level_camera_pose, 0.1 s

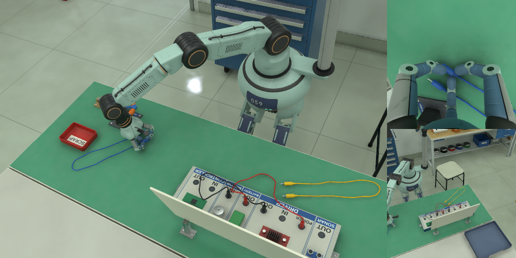R -313 1185 987, 29 95 12, -87 31 -39, 18, tips 0 -19 131, 13 8 133, -14 8 133. Base. Camera 1191, -7 75 66, 100 9 0
R422796497529595512413531461018t500500500i500500500m500500500 B500500500

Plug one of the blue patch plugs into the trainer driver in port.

R421798497528595511413531461011t500500502i496497500m505497500
